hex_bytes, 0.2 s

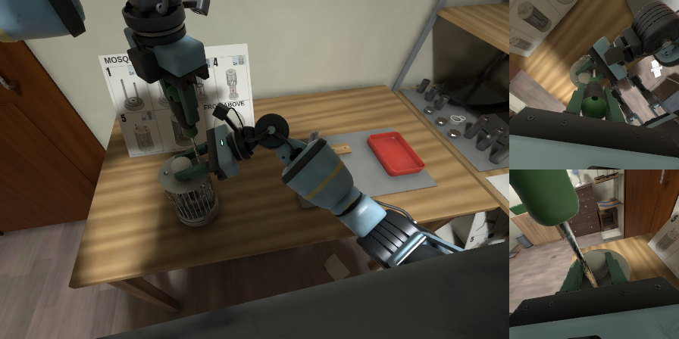R -158 393 314, -93 30 -18, -19 1 98, 40. L -119 248 318, 0 100 2, 75 1 -66, 33. Base. Head -12 52. Camera 1338, 0 79 61, 100 0 0

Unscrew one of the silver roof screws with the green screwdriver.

800800800800800800FD280280F7FF8147F92B4FF9800800800800800
